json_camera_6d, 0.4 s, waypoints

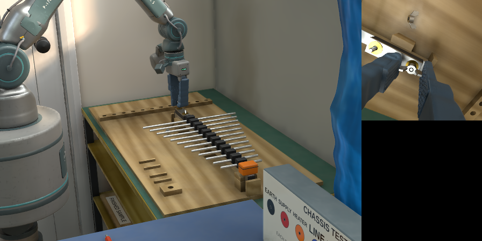R -14 -61 2014, 5 95 32, -51 -25 82, 30. Base. Camera 707, -5 -94 -33
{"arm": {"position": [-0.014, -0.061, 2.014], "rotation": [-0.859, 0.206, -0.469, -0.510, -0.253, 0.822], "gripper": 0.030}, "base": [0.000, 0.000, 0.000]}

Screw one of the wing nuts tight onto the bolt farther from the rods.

{"arm": {"position": [0.001, -0.057, 2.016], "rotation": [-0.893, -0.102, 0.438, 0.447, -0.312, 0.838], "gripper": 0.020}, "base": [0.000, 0.000, 0.000]}
